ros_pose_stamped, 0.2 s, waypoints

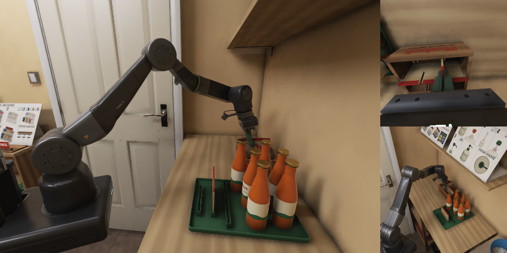R 779 13 111, 24 -10 -97, 41 91 0, 3. Base. Camera 281 -590 414, 31 90 -29, 94 -33 -1
pose: {position: {x: 0.7788, y: 0.0134, z: 0.1111}, orientation: {x: 0.206, y: 0.970, z: -0.026, w: 0.129}}
gripper: {position: 0.0031}
base: {forward: 0.0000, left: 0.0000, turn_left: 0.000}

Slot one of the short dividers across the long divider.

pose: {position: {x: 0.7791, y: 0.0132, z: 0.0922}, orientation: {x: 0.206, y: 0.970, z: -0.026, w: 0.128}}
gripper: {position: 0.0001}
